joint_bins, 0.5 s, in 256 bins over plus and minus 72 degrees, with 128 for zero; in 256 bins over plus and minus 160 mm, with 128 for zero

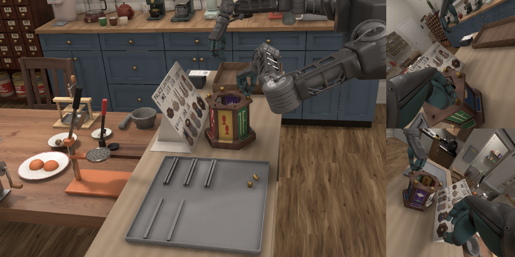R joints 70 68 -68 79 -68 68 124, 575 -410 296, 0 0 -100, 50 87 0, 28, tips 15 26 124, 24 68 125, 6 69 125, -10 41 66. L joints 69 20 -87 111 39 -70 57, 442 -97 227, 1 0 -100, -79 61 -1, 0, tips 16 -42 124, 24 -51 125, 7 -48 123, -10 -40 63. Torso joints 514. Base. Camera 435 1578 988, 13 -87 -48, -99 -11 -7

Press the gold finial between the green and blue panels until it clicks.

128 128 128 128 128 128 128 72 128 128 128 128 128 128 128 128 128 128 128 128 129 129 130 129 129 128 127 0 127 131 129 129 126 128 128 127 129 128 127 126 128 128 128 128
